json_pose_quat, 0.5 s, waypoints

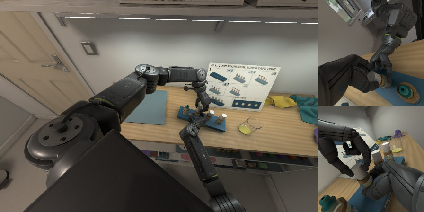R 564 65 907, 73 50 -46, 57 -82 -1, 29, tips 14 17 104, 20 58 105, 6 58 105, -8 36 47, -18 35 42. L 569 69 959, 0 0 -100, 35 94 0, 22, tips 13 -20 105, 21 -54 105, 5 -55 106, -8 -35 47, -18 -35 43. Base. Head 36 52. Camera 116 45 1480, 49 36 -79, 59 -81 0
{"right": {"position": [0.564, 0.065, 0.907], "rotation": [0.156, -0.816, -0.252, -0.496], "gripper": 0.029, "thumb": [0.014, 0.017, 0.104], "index": [0.020, 0.058, 0.105], "middle": [0.006, 0.058, 0.105], "ring": [-0.008, 0.036, 0.047], "little": [-0.018, 0.035, 0.042]}, "left": {"position": [0.569, 0.069, 0.959], "rotation": [0.002, -0.177, -0.984, 0.002], "gripper": 0.022, "thumb": [0.013, -0.020, 0.105], "index": [0.021, -0.054, 0.105], "middle": [0.005, -0.055, 0.106], "ring": [-0.008, -0.035, 0.047], "little": [-0.018, -0.035, 0.043]}, "base": [0.000, 0.000, 0.000], "head": [0.626, 0.910]}

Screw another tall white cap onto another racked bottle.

{"right": {"position": [0.563, 0.065, 0.907], "gripper": 0.014, "thumb": [0.014, 0.047, 0.094], "index": [0.018, 0.043, 0.100], "middle": [0.004, 0.044, 0.100]}, "left": {"position": [0.569, 0.070, 0.959], "rotation": [0.002, 0.272, -0.962, -0.002], "gripper": 0.033, "thumb": [0.013, -0.016, 0.104], "index": [0.020, -0.062, 0.105], "middle": [0.005, -0.062, 0.106], "ring": [-0.008, -0.035, 0.050], "little": [-0.018, -0.035, 0.044]}}
